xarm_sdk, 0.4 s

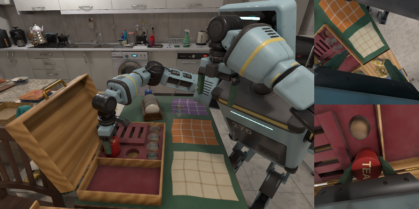R 640 -346 872, 0 0 -100, 65 76 0, 67. L 361 -57 1137, 0 0 -100, 0 100 0, 110. Base. Camera 827 260 1386, -52 -72 -46, -81 59 -1
right.set_servo_cartesian([639.5, -346.4, 871.9, 179.9, 0.2, 139.7])
right.set_gripper_position(520)
left.set_servo_cartesian([360.9, -56.7, 1136.8, -180.0, -0.1, -179.9])
left.set_gripper_position(850)
base.move(0.0, 0.0, 0.0)

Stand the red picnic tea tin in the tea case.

right.set_servo_cartesian([639.5, -346.1, 867.4, 179.9, 0.2, 139.7])
right.set_gripper_position(473)
left.set_servo_cartesian([360.9, -56.7, 1136.9, -180.0, -0.1, -179.9])
base.move(0.0, 0.2, 0.0)
